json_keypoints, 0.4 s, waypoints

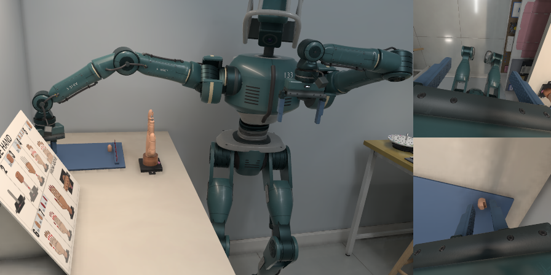R 212 -777 44, 0 0 -100, 63 -78 0, 29. L 350 45 280, 0 0 -100, 0 -100 0, 110. Base. Camera 1390 -327 586, -94 8 -34, 6 100 7
{"right": {"points": [212.3, -776.5, 164.3, 196.6, -757.8, 44.3, 227.3, -795.6, 44.3]}, "left": {"points": [349.6, 44.6, 400.3, 349.7, -20.5, 280.3, 349.6, 109.5, 280.3]}, "base": [0.0, 0.0, 0.000]}

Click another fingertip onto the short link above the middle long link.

{"right": {"points": [211.8, -776.2, 147.7, 196.2, -757.7, 27.7, 226.8, -795.5, 27.8]}, "left": {"points": [349.6, 44.7, 400.3, 349.7, -20.3, 280.3, 349.6, 109.7, 280.3]}, "base": [-0.1, -0.1, 0.000]}
